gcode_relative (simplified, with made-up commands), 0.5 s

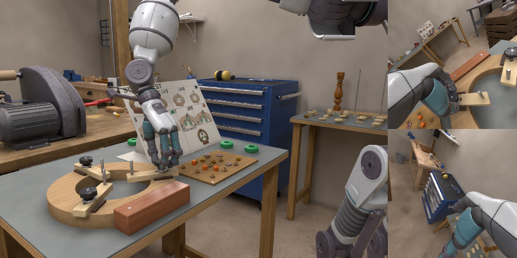R 600 53 573, 0 0 -100, 100 0 0, 119, tips 21 -14 152, 30 130 154, 6 130 155. L -83 715 84, 1 0 -100, 76 65 1, 30, tips 21 -31 153, 33 -81 154, 8 -83 155. Base. Camera -887 663 373, 97 -5 -24, -5 -100 0

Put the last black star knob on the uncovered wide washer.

T2 G91 G1 X0.6 Y0.5 Z-0.2 A-0.1 B0.7 C-54.9 S15.2
T2 M100 (thumb) 0.9 -0.6 -1.0
